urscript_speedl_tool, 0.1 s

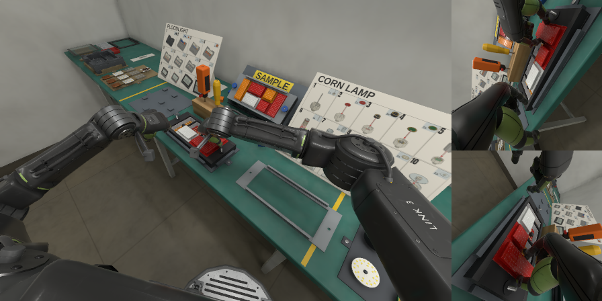R -40 462 460, 27 92 28, -70 -1 71, 20, tips 15 22 124, 15 69 126, 6 45 63, -10 43 56, -22 42 51. L -247 428 460, -38 83 40, -71 1 -70, 36, tips 15 -12 124, 15 -81 126, 6 -44 74, -10 -40 66, -21 -39 60. Base. Head 12 48. Camera 509, 0 75 67, 100 0 0

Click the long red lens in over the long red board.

speedl(in_tool([-0.015, 0.009, -0.035, -0.06, -0.06, 0.03]), a=5) # right
rq_move(241) # right
set_thumb([0.000, 0.000, 0.000]) # right
set_index([0.000, 0.000, 0.000]) # right
set_middle([0.000, 0.000, 0.000]) # right
set_ring([0.000, 0.000, 0.000]) # right
set_little([0.000, 0.000, 0.000]) # right
speedl(in_tool([0.000, 0.000, 0.000, 0.00, 0.00, 0.00]), a=5) # left
rq_move(160) # left
set_thumb([0.000, 0.000, 0.000]) # left
set_index([0.000, 0.000, 0.000]) # left
set_middle([0.000, 0.000, 0.000]) # left
set_ring([0.000, 0.000, 0.000]) # left
set_little([0.000, 0.000, 0.000]) # left
set_base([0.000, 0.000, 0.00])
set_head([0.00, 0.00])
